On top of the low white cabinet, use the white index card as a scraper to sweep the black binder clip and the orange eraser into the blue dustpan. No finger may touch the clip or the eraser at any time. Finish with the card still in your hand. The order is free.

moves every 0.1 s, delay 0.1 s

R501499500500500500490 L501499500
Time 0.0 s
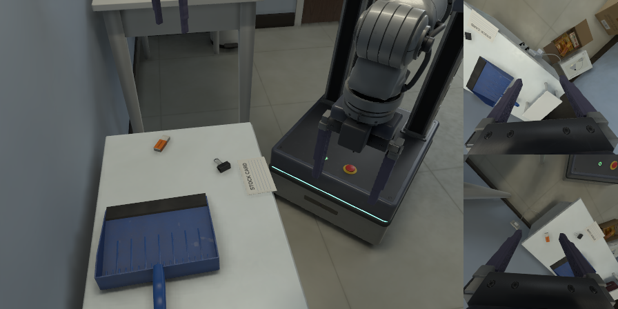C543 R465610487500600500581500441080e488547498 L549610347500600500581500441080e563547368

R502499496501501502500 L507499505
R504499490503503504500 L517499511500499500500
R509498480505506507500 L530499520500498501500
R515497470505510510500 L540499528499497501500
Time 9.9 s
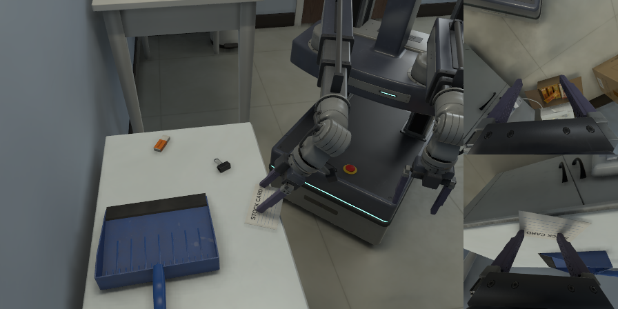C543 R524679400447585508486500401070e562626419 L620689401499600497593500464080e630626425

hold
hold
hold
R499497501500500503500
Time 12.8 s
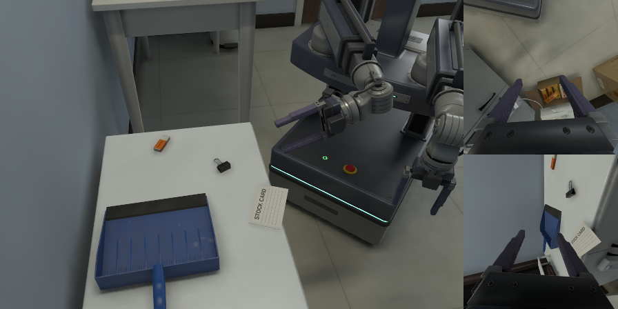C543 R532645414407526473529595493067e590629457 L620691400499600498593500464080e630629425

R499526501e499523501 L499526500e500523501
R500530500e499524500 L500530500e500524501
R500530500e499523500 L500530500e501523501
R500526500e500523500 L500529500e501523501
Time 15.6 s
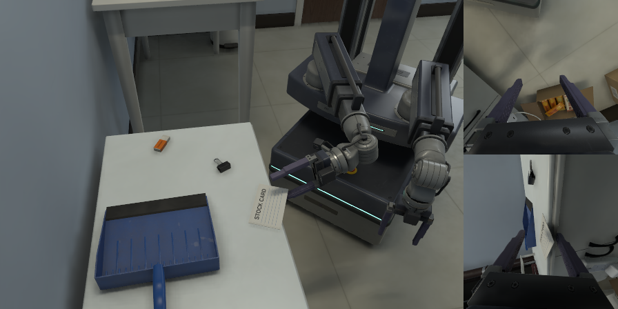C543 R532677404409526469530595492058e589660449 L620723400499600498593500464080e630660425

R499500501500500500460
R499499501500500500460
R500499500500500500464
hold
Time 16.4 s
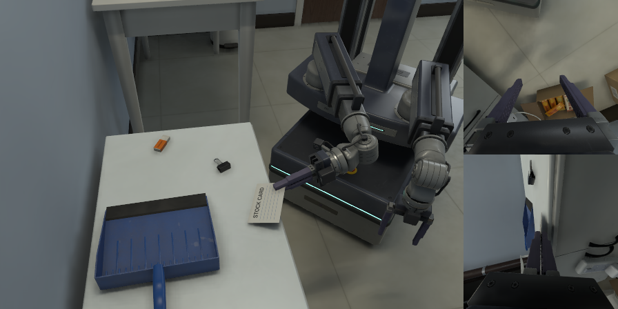C543 R532677404409526469530595492001e589660449 L620723400499600498593500464080e630660425

hold
R500498500 L500498500
R500494500e500494500 L500493500e501494501
R500487500e500488500 L500487500e501488501
R499480501e500482500 L500480500e501482501
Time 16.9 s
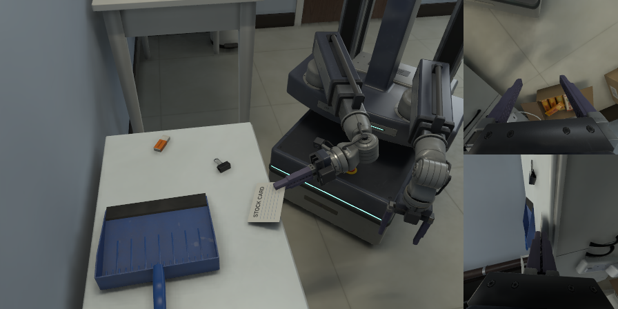C543 R532674404409526469530595492001e589658449 L620720400499600498593500464080e630658425

R499475501e500478501 L500475500e501478501
R500470500e501477500 L500470500e501477502
R500469500e501477500 L500469500e501477502
R500472500e501477500 L500470501e501477502
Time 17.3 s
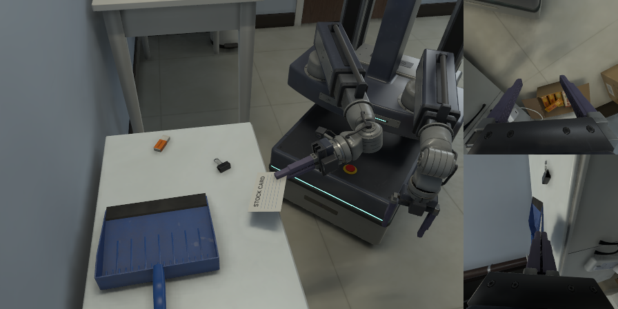C543 R532664404408524469528596492001e589648449 L620711400499600497593500464080e630648425

R500473500e500477500 L500469501e501477502
R500474500e500477500 L500469500e501477501
R500473500e500477500 L500469500e500477501
R499474500e500477500 L500470500e500477501
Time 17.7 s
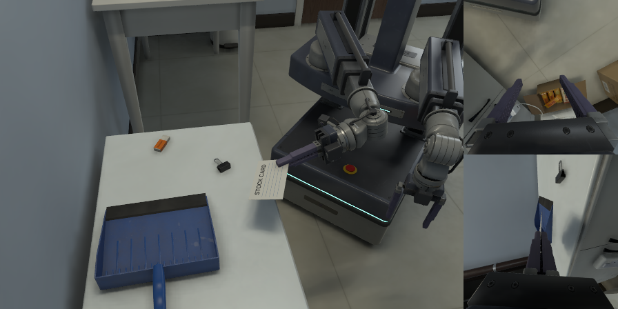C543 R532654404408524469528596492001e589638449 L620701400499600497593500464080e630638426

R499474500e500477500 L499470500e500477501
R500473501e500477500 L499469500e500477501
R500473501e501477501 L500470500e501477501
R500473500e500477500 L500469500e501477501
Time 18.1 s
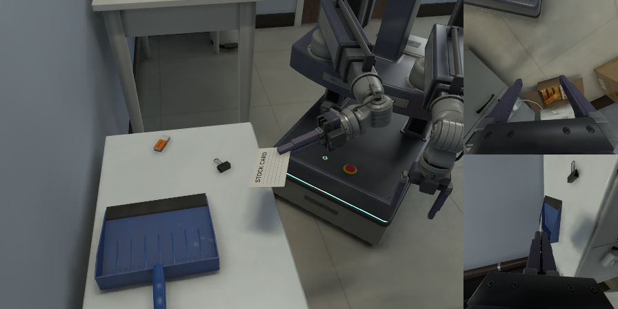C543 R532642404408524469528596492001e589628449 L620689400499600497593500464080e630628425

R500476500e500477500 L500472500e501477501
R500481500e499477500 L500477500e500477501
R499488500e499485500 L500484500e500485501
R499495500
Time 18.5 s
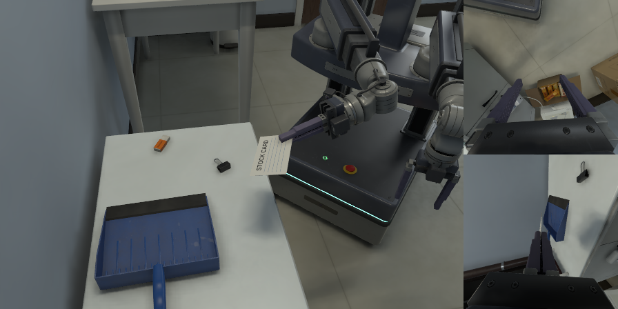C543 R531636404409526469530595493001e588619449 L620682400499600498593500464080e630619425

hold
hold
hold
R498501503494503497500
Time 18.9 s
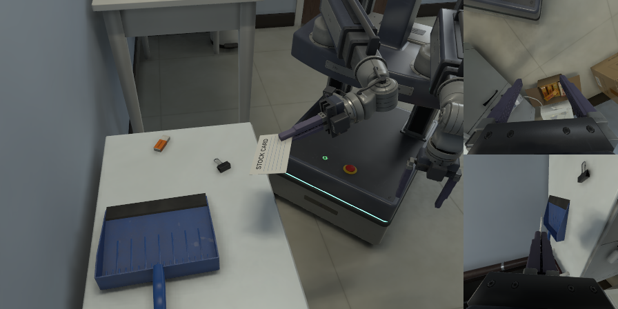C543 R531636404409526469530595492001e588619449 L620682400499600498593500464080e630619425

R495504506487507493500
R491508509479511490500
R489510510473514487500
R489512512469517486500
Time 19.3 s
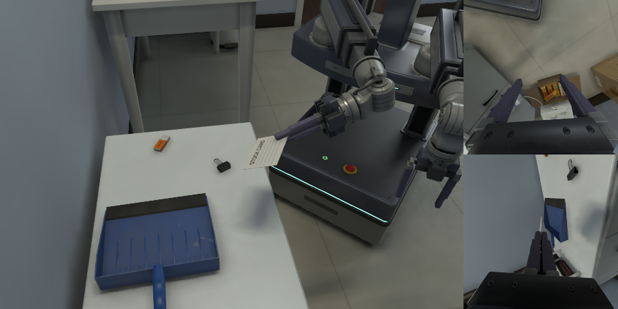C543 R528639407409531474539584463001e586619449 L620682400499600498593500464080e630619425

R489512513469518486500
R490512513469519487500
R490512513468520487500
R490512513468521488500
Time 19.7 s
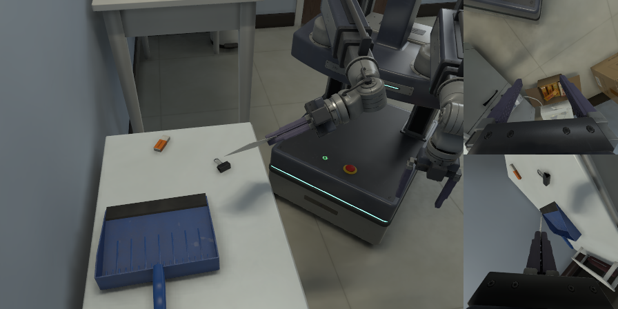C543 R524644413410539483537550422001e582619448 L620682400499600498593500464080e630619425

R491512513469521489500
R492512513470521490500
R492512513470522490500
R493512514470523491500
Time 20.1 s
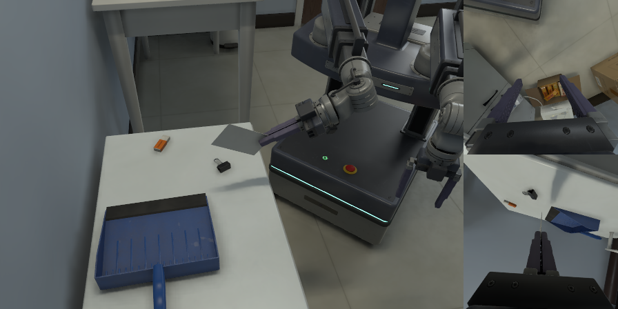C543 R520649418412547491514507401001e578619448 L620682400499600498593500464080e630619425

R494512513470524492500
R494512513470525493500
R495512513470526493500
R495511513471526494500
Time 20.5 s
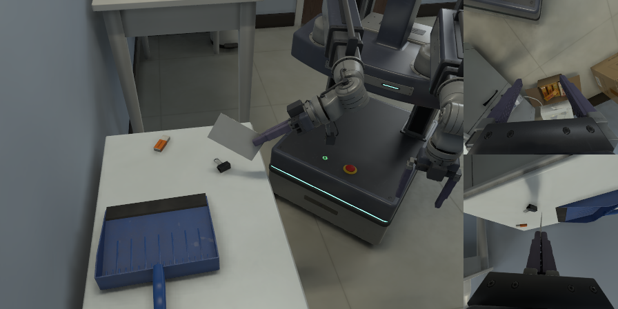C543 R518654423417556499478465409001e574619448 L620682400499600498593500464080e630619425

R496511513472526495500
R496510512474526496500
R497510512476525496500
R498508509481520497500
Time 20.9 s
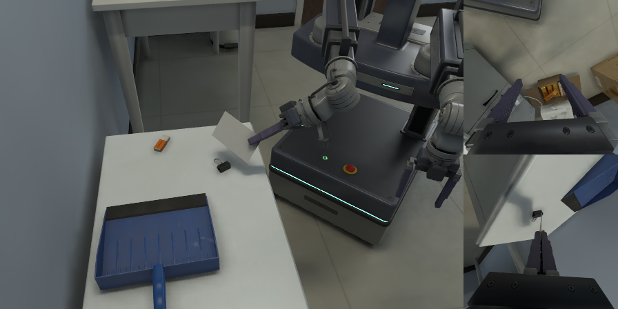C543 R516659429423563507444438445001e569619449 L620682400499600498593500464080e630619425

R499505506487514498500
R499502503493507499500
hold
hold
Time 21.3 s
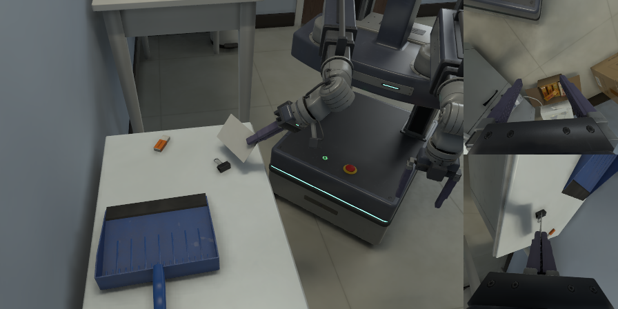C543 R516660430425565509438434457001e568619449 L620682400499600498593500464080e630619425

R500499500
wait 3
R501499500
hold
R500499500
hold
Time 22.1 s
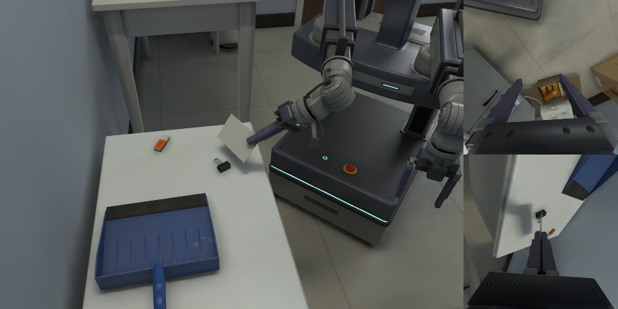C543 R516660430425565509438434456001e568619449 L620682400499600498593500464080e630619425

hold
R498506498504501495500
R497513496507502490500 L498499499
R495518495509502486500 L488499492498499500500
R494517496510501485500 L475499483497498499500
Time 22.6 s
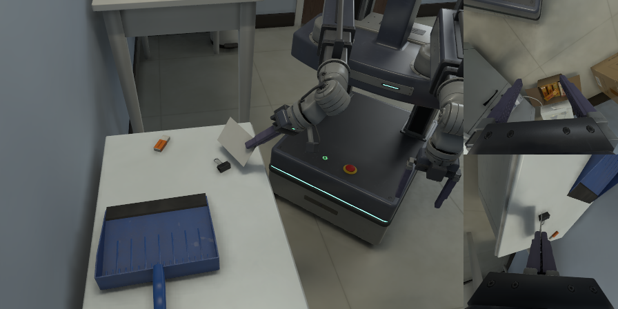C543 R515665428433572516431446453001e563619443 L619682399499600497594500465080e628619425

R491512496507501489500 L461499474495497498500
R488506495504500494500 L451498468494496498500
R485502495 L444497467492494499500
R482500495500500499500 L443496467490493500500
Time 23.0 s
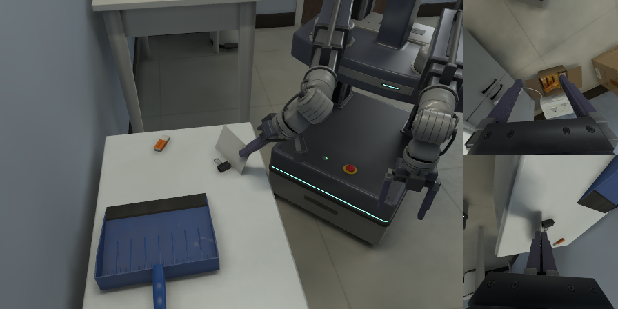C543 R509668426441578522425458449001e554619437 L597681385503599487596493472080e611619416

R480500496500498500500 L443495469489492502500
R478499496500496500500 L442494470488492503500
R478499497500493500500 L442493472487491504500
R478499499500490500500 L442491472487491505500
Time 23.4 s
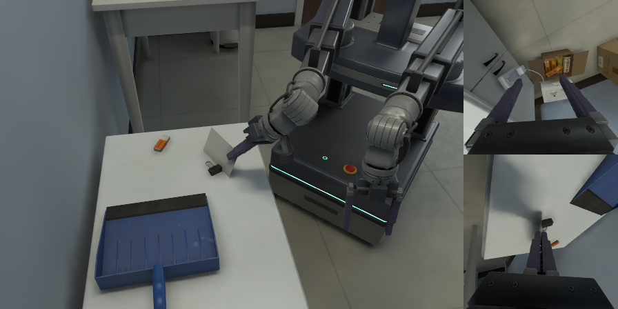C543 R502668424440578519428458445001e547619436 L576680374502596472598493483080e590619411

R479499500500486500500 L442490473487491507500
R480498500500482500500 L441488473488490508500
R480498500499476500500 L441487474488490509500
R479499500499472500500 L442487474489490510476
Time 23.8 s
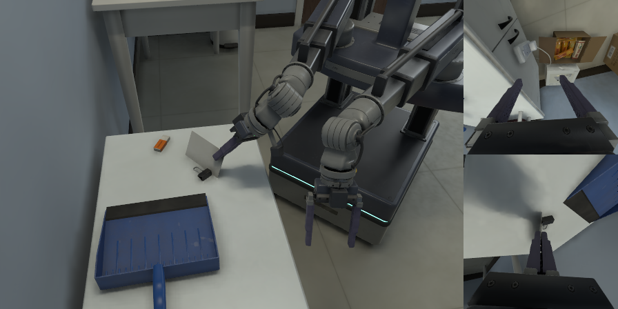C543 R493668424438578503443458429001e542619445 L552675362498590456600501498080e571619408

R479499499500468501500 L441487475489491510500
R480499498500466501500 L440487477490491510500
R481499497500466500500 L440486478491492511500
R481498495500468500500 L439486479491492511500
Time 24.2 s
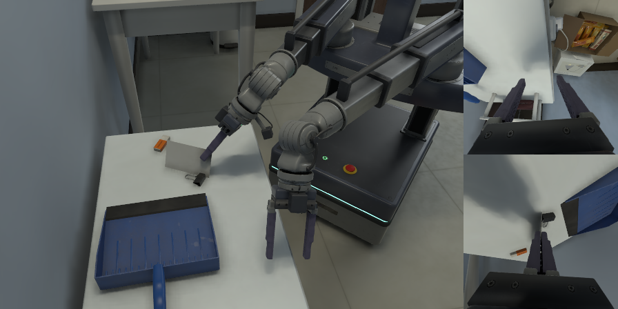C543 R483669423445578471487458410001e533619460 L525670350492581441598518511056e551619404

R483498493500472501500 L439486482492493510500
R485498494500476501500 L438486484493494510500
R488499495500482500500 L438487486493495509500
R492499496500488500500 L437487488494496509500
